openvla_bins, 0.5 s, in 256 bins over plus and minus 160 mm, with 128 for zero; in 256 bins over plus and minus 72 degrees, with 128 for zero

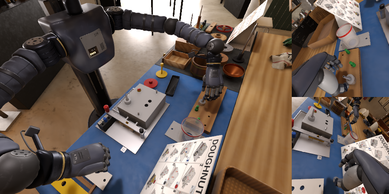R -149 210 437, 5 66 75, 84 -44 32, 18, tips 15 24 124, 15 70 125, 6 44 74, -10 40 66, -21 38 59. L 297 -17 687, 5 67 74, 7 -74 66, 46, tips 15 -16 124, 21 -77 125, 4 -77 125, -13 -78 122, -28 -80 109. Base. Camera 625, -5 -66 -75

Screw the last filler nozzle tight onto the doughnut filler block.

128 128 128 128 128 128 50 128 128 128 128 128 128 128 128 128 128 128 128 128 128 128 129 132 132 128 128 128 122 128 128 128 128 128 128 128 128 128 128 128 128 128 128 128 128 128 128
